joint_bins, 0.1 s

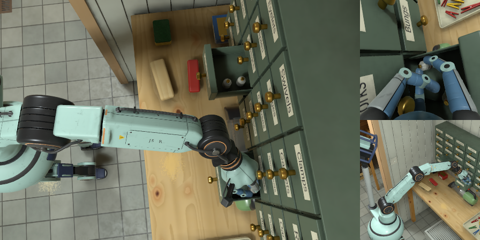R joints 11 42 55 -37 45 -119, 740 -248 293, 46 -53 -71, -42 57 -70, 28, tips 0 28 102, 16 8 149, -17 9 150. Torso joints 305. Camera 544 -197 1128, 2 19 -98, 99 -12 0

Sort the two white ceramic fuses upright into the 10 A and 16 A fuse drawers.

127 129 127 126 130 134 22 128 128 128 128 128 128 128 128 128 128
